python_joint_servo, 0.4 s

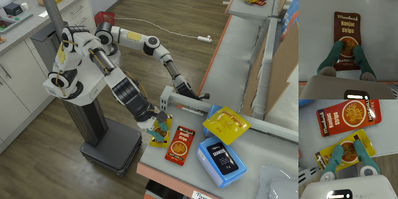R joints -14 30 -43 77 -138 -51 -39, 613 -302 363, 58 1 -81, 1 -100 0, 24. L joints 24 101 75 60 49 -36 56, 709 90 17, 71 -8 -70, -11 -99 0, 24. Torso joints 801. Camera 743 -626 961, -30 56 -77, 90 42 -4
right.servo_j([-0.243, 0.518, -0.754, 1.347, -2.413, -0.887, -0.673])
right.gripper.move(0.024)
left.servo_j([0.426, 1.767, 1.304, 1.045, 0.847, -0.634, 0.977])
left.gripper.move(0.024)
torso.move(0.801)

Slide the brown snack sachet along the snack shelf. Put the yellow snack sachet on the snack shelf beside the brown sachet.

right.servo_j([0.014, 0.604, -0.605, 1.172, -2.262, -1.113, -1.072])
left.servo_j([0.332, 1.747, 1.331, 0.939, 0.926, -0.640, 0.918])
